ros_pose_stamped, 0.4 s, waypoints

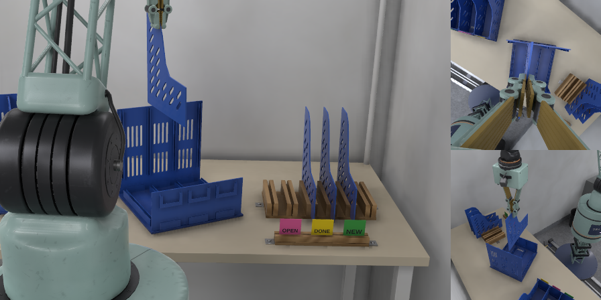R 413 -660 485, 0 0 -100, -48 -88 0, 2. Base. Camera -585 537 693, 52 -79 -33, -83 -56 3
pose: {position: {x: 0.4129, y: -0.6602, z: 0.4848}, orientation: {x: -0.969, y: 0.246, z: -0.001, w: 0.000}}
gripper: {position: 0.0018}
base: {forward: 0.0000, left: 0.0000, turn_left: 0.000}

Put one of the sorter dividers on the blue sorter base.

pose: {position: {x: 0.4232, y: -0.6673, z: 0.3340}, orientation: {x: -0.969, y: 0.246, z: 0.000, w: 0.001}}
gripper: {position: 0.0000}
base: {forward: 0.0001, left: 0.0000, turn_left: 0.000}
